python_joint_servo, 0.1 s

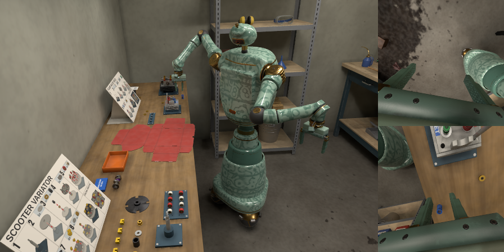R joints 42 127 -75 123 118 -56 -46, 192 -552 114, 2 1 -100, 82 -57 1, 38. L joints 69 14 95 120 64 132 0, 154 573 83, 0 0 -100, 0 -100 0, 110. Torso joints 348. Base. Camera 1354 1134 832, -53 -72 -46, -79 61 -4
right.servo_j([0.740, 2.219, -1.301, 2.138, 2.061, -0.975, -0.802])
right.gripper.move(0.038)
left.servo_j([1.206, 0.244, 1.656, 2.087, 1.122, 2.300, 0.000])
left.gripper.move(0.110)
torso.move(0.348)
base.move(0.000, 0.000, 0.000)

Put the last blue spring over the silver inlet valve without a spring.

right.servo_j([0.795, 2.225, -1.470, 2.060, 2.039, -0.898, -0.966])
